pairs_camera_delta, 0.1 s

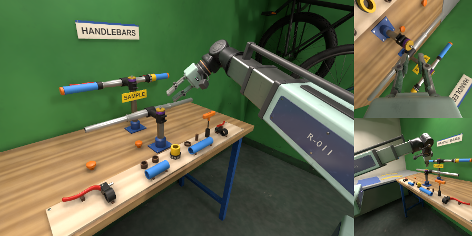R -15 -90 687, -76 59 28, -64 -56 -54, 23. Base. Camera 1242, 3 -91 -42

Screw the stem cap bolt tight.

position x=-4 y=-2 z=-1 rotation rx=+12.0 ry=-7.6 rz=-10.8 | base forward=+0 left=+0 turn_left=+0.0
